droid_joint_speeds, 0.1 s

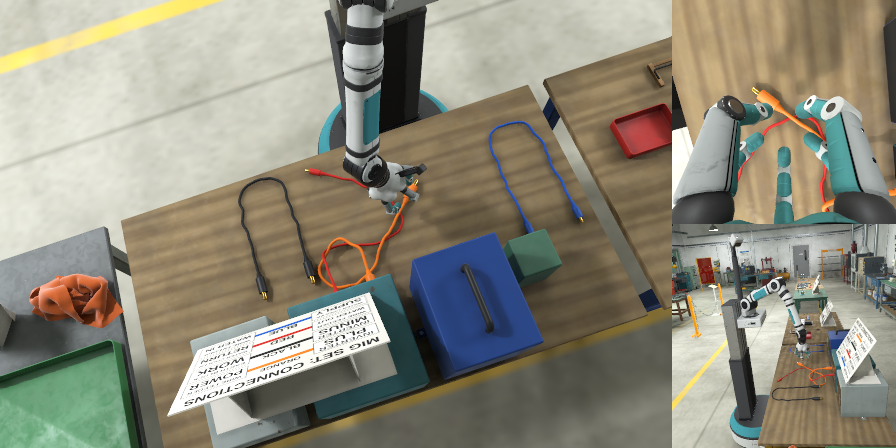R joints 29 56 103 34 35 7, 501 -154 127, 2 35 -94, 40 -86 -31, 53, tips 0 -35 147, 34 -11 146, 20 28 147, -20 28 146, -33 -11 146. Torso joints 916. Base. Camera 1017 -366 1490, -34 2 -94, 33 94 -10

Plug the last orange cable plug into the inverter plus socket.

[-0.34, 0.04, -0.01, -0.84, -0.13, 0.38, 0.66, 0.000, 0.000, 0.000, 0.000, 0.000, 0.000, 0.000, 0.000, 0.000, 0.000, 0.000, 0.000, 0.000, 0.000, 0.000, 0.000, 0.000, 0.000, 0.00]
